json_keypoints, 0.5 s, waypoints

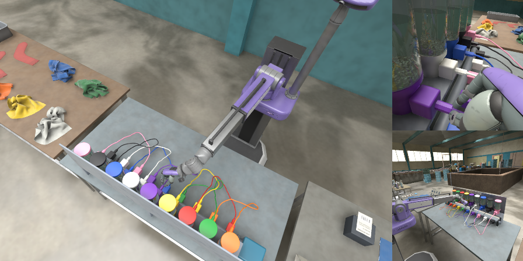R 903 -190 156, 53 1 -85, 4 -100 1, 0, tips 13 43 121, 16 60 122, 7 33 71, -8 29 64, -17 31 57. Base. Camera 1198 125 1309, -50 -26 -83, -54 84 6
{"arm": {"points": [839.1, -191.2, 258.0, 902.4, -179.9, 156.2, 903.1, -199.9, 156.4], "thumb": [13.4, 42.7, 121.3], "index": [16.0, 59.7, 121.8], "middle": [7.1, 33.0, 71.3], "ring": [-7.8, 28.5, 64.2], "little": [-17.1, 30.6, 56.5]}, "base": [0.0, 0.0, 0.000]}

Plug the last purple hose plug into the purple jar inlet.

{"arm": {"points": [827.3, -193.9, 265.6, 890.8, -163.9, 164.4, 893.7, -219.4, 165.1], "thumb": [15.2, 10.9, 122.2], "index": [15.6, 84.9, 123.3], "middle": [6.1, 36.1, 84.9], "ring": [-8.4, 30.8, 75.9], "little": [-17.6, 32.0, 66.7]}, "base": [0.6, 0.0, 0.001]}
